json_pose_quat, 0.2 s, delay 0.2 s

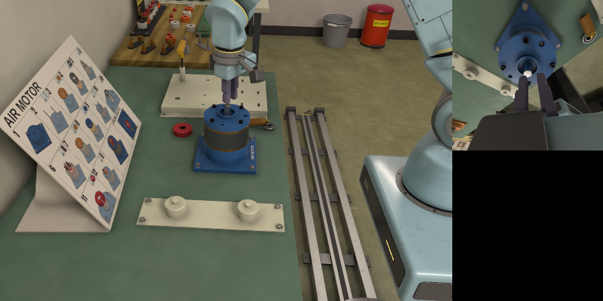R 492 -190 145, 0 0 -100, -58 -81 0, 15. Base. Camera 463 624 574, 3 -81 -58, -100 -5 2
{"arm": {"position": [0.492, -0.190, 0.145], "rotation": [0.000, 0.952, -0.306, 0.000], "gripper": 0.015}, "base": [0.000, 0.000, 0.000]}

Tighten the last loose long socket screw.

{"arm": {"position": [0.509, -0.166, 0.144], "rotation": [0.001, 0.989, 0.150, 0.000]}}
